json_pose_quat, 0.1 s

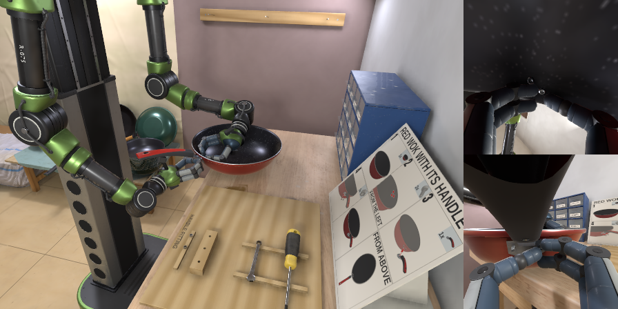R 328 16 940, 69 66 29, 67 -74 8, 0, tips 0 -7 130, 12 9 131, -12 2 128. L 331 22 954, -59 -72 -37, 80 -59 -15, 7, tips 0 13 129, 12 -12 131, -12 -12 130. Base. Camera 699 -741 1439, -29 82 -49, 94 34 2
{"right": {"position": [0.328, 0.016, 0.940], "rotation": [0.265, -0.542, -0.244, -0.759], "gripper": 0.000, "thumb": [0.000, -0.007, 0.130], "index": [0.012, 0.009, 0.131], "middle": [-0.012, 0.002, 0.128]}, "left": {"position": [0.331, 0.022, 0.954], "rotation": [0.198, 0.718, 0.409, -0.527], "gripper": 0.007, "thumb": [0.000, 0.013, 0.129], "index": [0.012, -0.012, 0.131], "middle": [-0.012, -0.012, 0.130]}, "base": [0.000, 0.000, 0.000]}

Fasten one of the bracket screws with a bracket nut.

{"right": {"position": [0.328, 0.017, 0.940], "rotation": [0.265, -0.544, -0.245, -0.758], "thumb": [0.000, -0.001, 0.126], "index": [0.012, -0.001, 0.125], "middle": [-0.012, 0.001, 0.127]}, "left": {"position": [0.334, 0.020, 0.954], "rotation": [0.075, 0.567, 0.593, -0.567], "gripper": 0.008, "thumb": [0.000, 0.012, 0.130], "middle": [-0.012, -0.012, 0.131]}}
